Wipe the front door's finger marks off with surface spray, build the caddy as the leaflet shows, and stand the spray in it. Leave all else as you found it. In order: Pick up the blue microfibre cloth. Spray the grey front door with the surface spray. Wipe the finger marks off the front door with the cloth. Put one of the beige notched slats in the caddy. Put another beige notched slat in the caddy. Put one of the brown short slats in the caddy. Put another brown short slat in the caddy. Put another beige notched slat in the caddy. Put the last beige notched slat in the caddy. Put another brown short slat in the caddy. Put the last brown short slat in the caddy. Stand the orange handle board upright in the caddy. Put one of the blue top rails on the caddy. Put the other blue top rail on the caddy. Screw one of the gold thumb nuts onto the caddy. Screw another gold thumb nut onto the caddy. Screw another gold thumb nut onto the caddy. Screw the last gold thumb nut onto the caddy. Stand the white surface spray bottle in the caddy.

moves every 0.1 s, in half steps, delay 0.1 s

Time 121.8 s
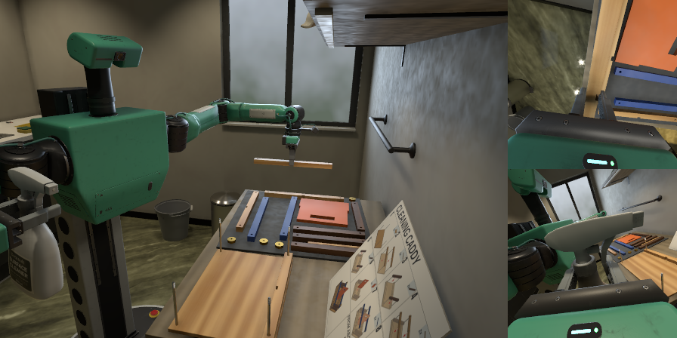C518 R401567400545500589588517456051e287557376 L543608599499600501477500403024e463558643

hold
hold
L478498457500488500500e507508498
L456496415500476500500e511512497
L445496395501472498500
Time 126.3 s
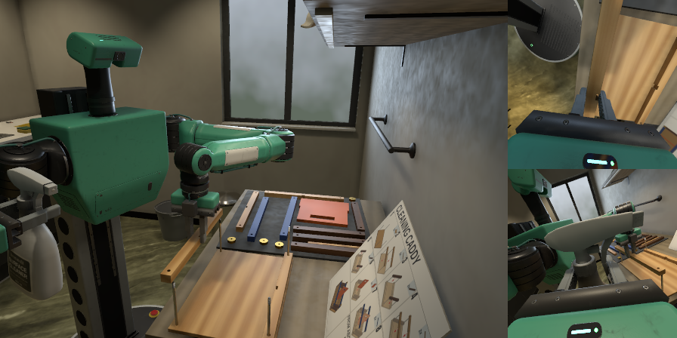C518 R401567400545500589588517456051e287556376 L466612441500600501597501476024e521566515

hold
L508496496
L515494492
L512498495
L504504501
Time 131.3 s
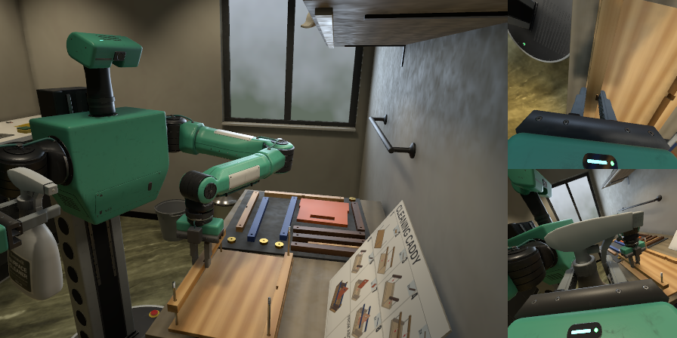C518 R401567400545500589588517456051e287556376 L468633440500600500597500476024e520578516

L499544502
L497522501
L497508503
hold
hold
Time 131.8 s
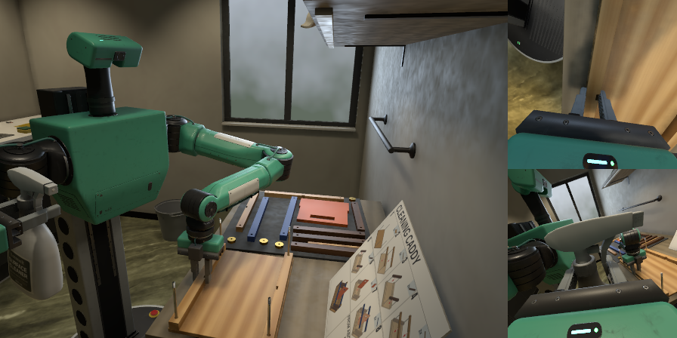C518 R401567400545500589588517456051e287556376 L467641440500600499597500476024e520582517

hold
L499498504502502501510
hold
hold
hold
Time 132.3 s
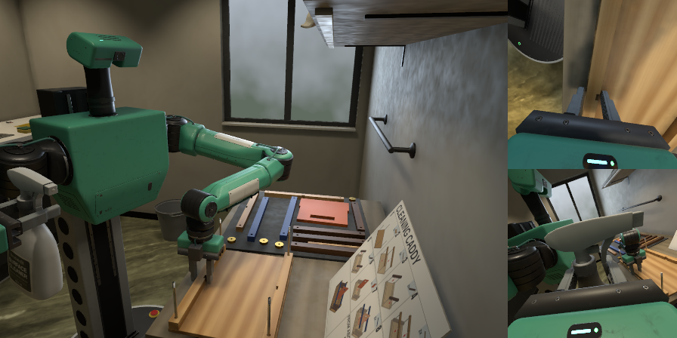C518 R401567400545500589588517456051e287556376 L467641440499600500597501476034e520582516

hold
hold
L501454503
L501408503
L499386502
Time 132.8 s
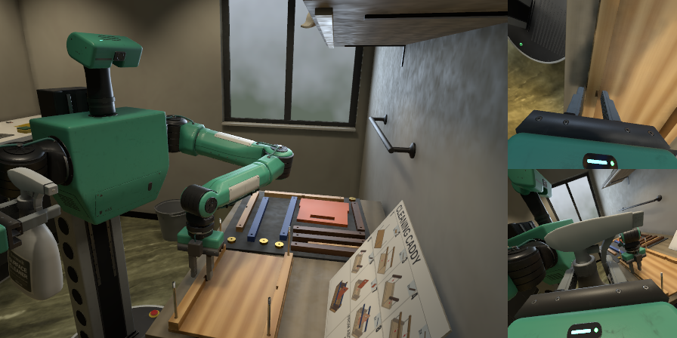C518 R401567400545500589588517456051e287556376 L468632440499600500597501476034e521577516

L501390504501498498500
L508398507501494498500
L521416513500490500500
L544446520500478500500
L564472529500468500500
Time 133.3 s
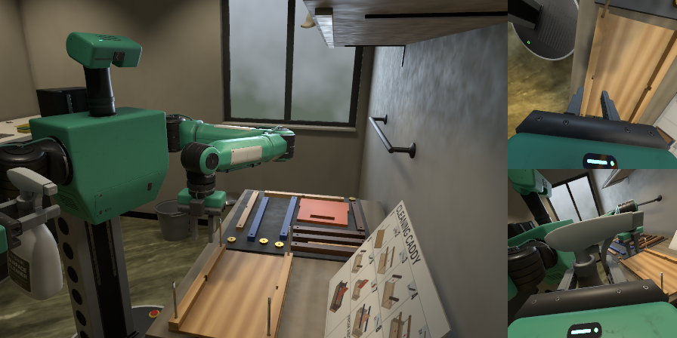C518 R401567400545500589588517456051e287556376 L472609442500600500599500485034e523565519

L574486532500464500500
L578486533500462500503
L576488532500462500500
L576490532500462500500
L576494532500462500500
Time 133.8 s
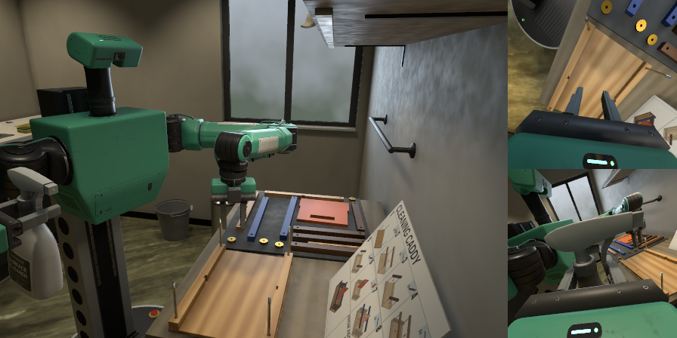C518 R401567400545500589588517456051e287556376 L493606450500600500598500519037e526564535

L576498532500462500500
L574500532500462500500
L574502532501464498500e503496545
L576502532501462498500e501496542
L575504534500462500503e500500540
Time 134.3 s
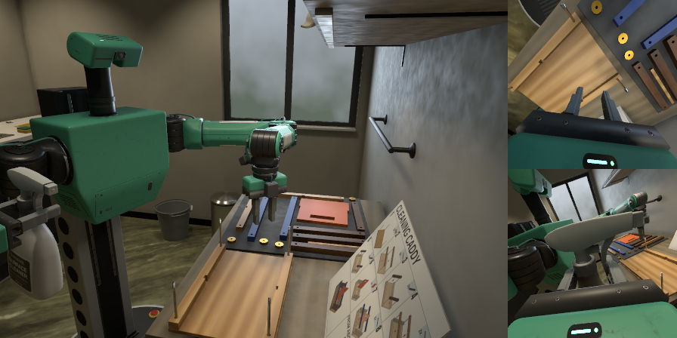C518 R401567400545500589588517456051e287556376 L513606458500600500586500552037e527563549

L573504534500464500500
L574504532500464500500
L574506532500462500500
L576510532500462500500
L576512532501462498500
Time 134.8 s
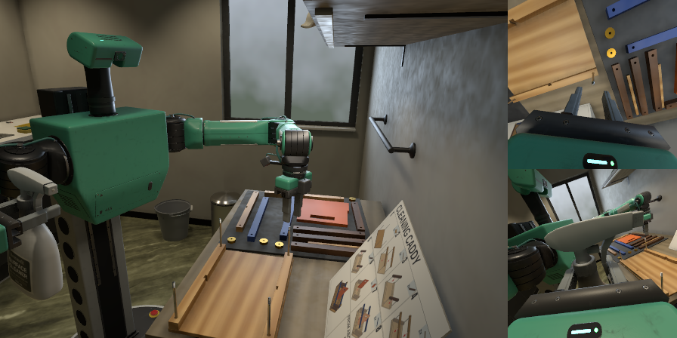C518 R401567400545500589588517456051e287556376 L533608466499600500563500578040e527564558

L576514532501462498500
L574518532500462500500
L572520531498464499500
L566518529498468499500
L553516525501474498500
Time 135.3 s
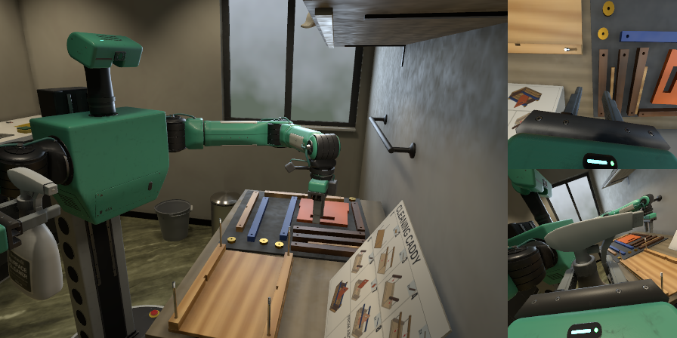C518 R401567400545500589588517456051e287556376 L552613474499600500534500594040e526567563

L540520519501478498500
L529528514500484500500
L518538510500492500500
L506544506
L501532504
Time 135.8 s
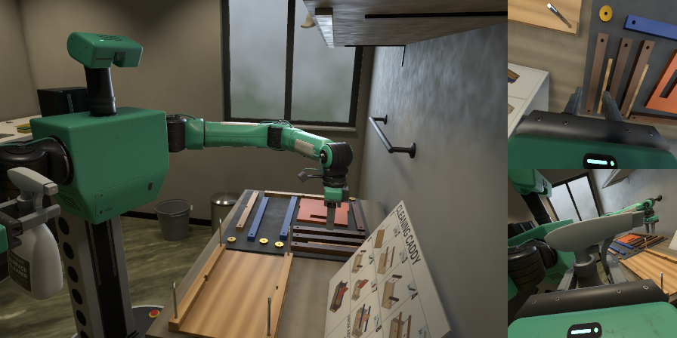C518 R401567400545500589588517456051e286556376 L560622477500600500522500598040e526570564

L499512502
hold
L497498501
hold
hold
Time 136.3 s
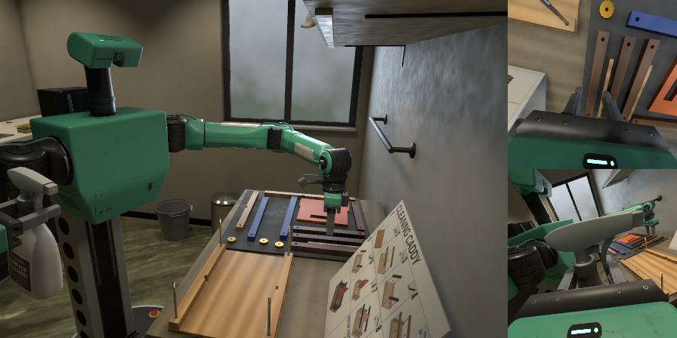C518 R401567400545500589588517456051e287556376 L559624477500600500522500598040e526571564

L503526503500498500500
L506554506500498500496
L506568506
L506562506501500498500e501518492
L503550503
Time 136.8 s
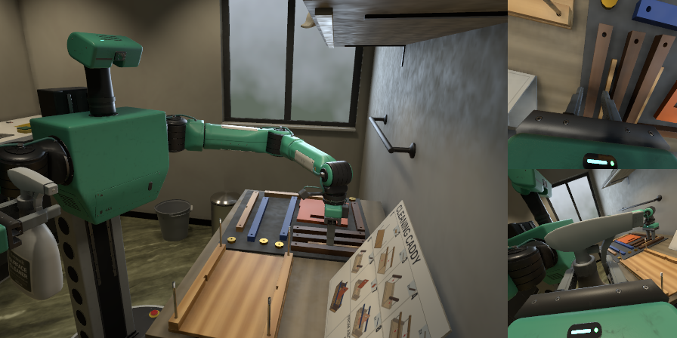C518 R401567400545500589588517456051e287557376 L561636478500600501521499598036e526575563

L501536503
L499524502
L499514502
L499506502
hold
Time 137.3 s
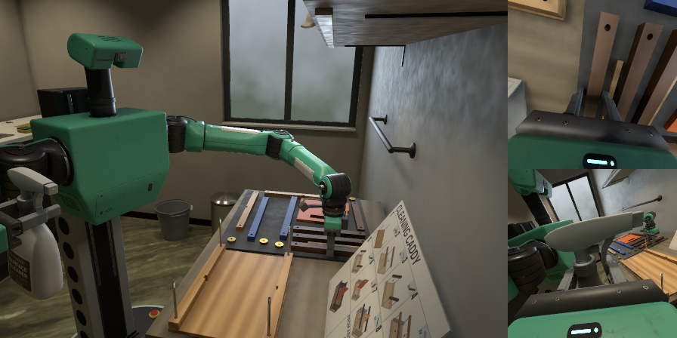C518 R401567400545500589588517456051e286557376 L561643478501600501521499598036e526578563

hold
hold
L497498501500500500464
hold
hold
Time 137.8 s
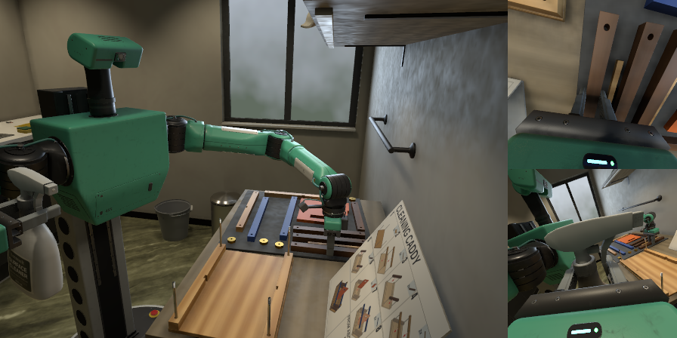C518 R401567400545500589588517456051e286557376 L561643478501600501521499598023e526578563

hold
L499490502
L499478502
L499454504
L499428504
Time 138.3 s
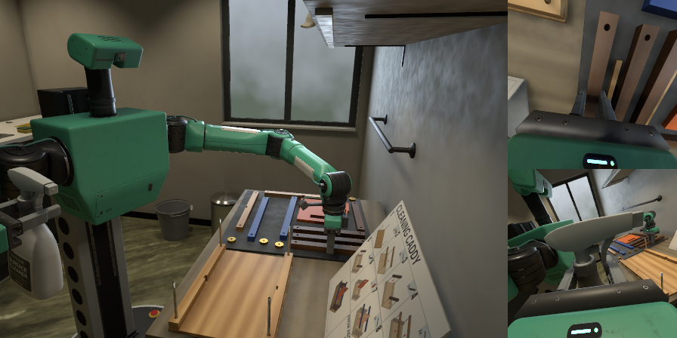C518 R401567400545500589588517456051e286557376 L561639478501600501521499598023e526576563

L499408502
L499404502
L499402502
L499400504
L499422504
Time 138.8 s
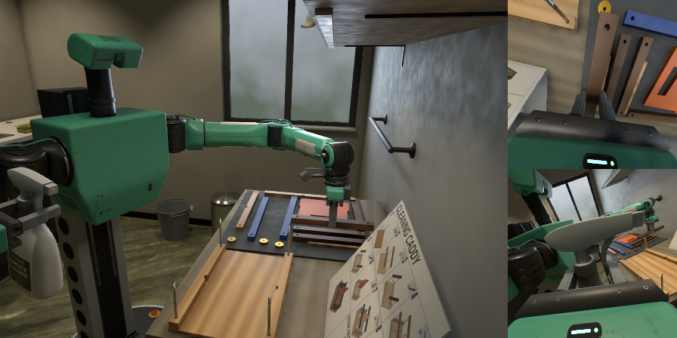C518 R401567400545500589588517456051e286557376 L561613478501600501521499598023e526566563

L499462502
hold
hold
hold
hold
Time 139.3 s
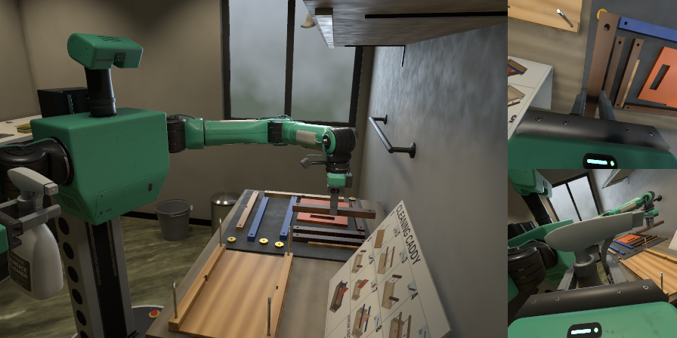C518 R401567400545500589588517456051e286557376 L561609478500600501521499598023e526564563

L453496498497500501500
L406494493
L385492493498502499500
L387490493499502502500e499496508
L387492491501502503500e499492502
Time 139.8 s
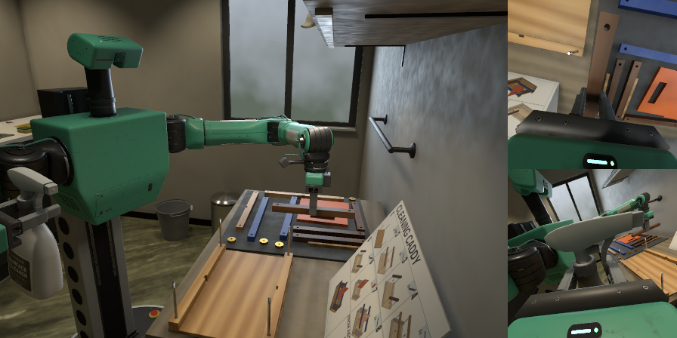C518 R401567400545500589588517456051e286557376 L540608475501600500522500598023e526565567

L387492491
L387492491499502502500
L387490491499502502500
L391494493
L403500494502500501500
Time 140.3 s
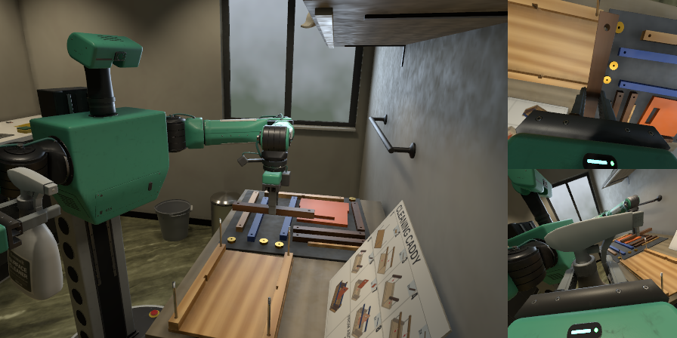C518 R401567400545500589588517456051e287556376 L511606472500600500523500597023e526564563

L438516497
L473530500
L492524504500500500500
L497510503
hold
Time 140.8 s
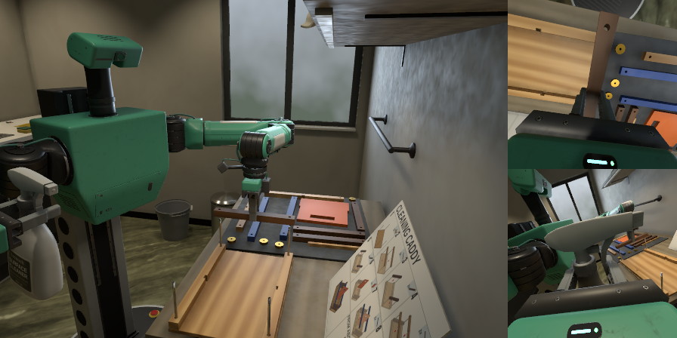C518 R401567400545500589588517456051e287556376 L502611472501600501523499597023e527566560

hold
hold
hold
L503500503
L504502501
